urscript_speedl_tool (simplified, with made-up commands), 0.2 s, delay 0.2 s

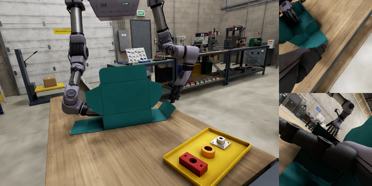R -175 381 730, 48 88 0, 87 -47 14, 59, tips 123 11 37, 24 86 126, 5 84 124, -14 85 122, -36 86 110. L 249 281 831, 44 90 9, 88 -44 18, 27, tips 56 -104 75, 30 -143 97, 5 -149 108, -20 -144 97, -44 -122 85. Base. Camera 378, -2 30 95, 100 7 0

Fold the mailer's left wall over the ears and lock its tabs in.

right: speedl(in_tool([0.000, 0.000, 0.000, 0.00, 0.00, 0.00]), a=5)
right: rq_move(102)
right: set_thumb([0.000, 0.000, 0.000])
right: set_index([0.000, 0.000, 0.001])
right: set_middle([0.000, 0.000, 0.000])
right: set_ring([0.000, 0.000, 0.000])
right: set_little([0.000, 0.000, 0.000])
left: speedl(in_tool([-0.001, 0.103, 0.104, 0.00, 0.00, 0.00]), a=5)
left: rq_move(172)
left: set_thumb([0.000, 0.000, 0.000])
left: set_index([0.000, 0.000, 0.000])
left: set_middle([0.000, 0.029, 0.036])
left: set_ring([0.000, 0.000, 0.000])
left: set_little([0.000, 0.000, 0.000])
set_base([0.000, 0.000, 0.00])
